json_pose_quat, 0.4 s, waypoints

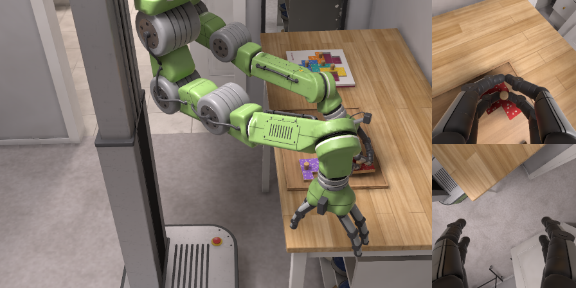R 426 -541 1068, 4 1 -100, 83 -56 3, 126, tips 18 -74 147, 18 74 147, -18 74 147, -18 -74 147. L 586 -192 959, 52 -28 -81, -48 -88 0, 0, tips 18 8 145, 18 -6 146, -18 -12 147, -18 13 147. Base. Camera 231 -1286 1923, -4 78 -63, 100 1 -4
{"right": {"position": [0.426, -0.541, 1.068], "rotation": [0.007, 0.882, 0.471, 0.019], "gripper": 0.126, "thumb": [0.018, -0.074, 0.147], "index": [0.018, 0.074, 0.147], "middle": [-0.018, 0.074, 0.147], "ring": [-0.018, -0.074, 0.147]}, "left": {"position": [0.586, -0.192, 0.959], "rotation": [0.077, 0.921, -0.236, 0.301], "gripper": 0.000, "thumb": [0.018, 0.008, 0.145], "index": [0.018, -0.006, 0.146], "middle": [-0.018, -0.012, 0.147], "ring": [-0.018, 0.013, 0.147]}, "base": [0.000, 0.000, 0.000]}

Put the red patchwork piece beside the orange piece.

{"right": {"position": [0.426, -0.542, 1.068]}, "left": {"position": [0.586, -0.193, 0.988], "thumb": [0.018, 0.006, 0.145], "index": [0.018, -0.002, 0.145], "middle": [-0.018, -0.006, 0.144], "ring": [-0.018, 0.006, 0.144]}}
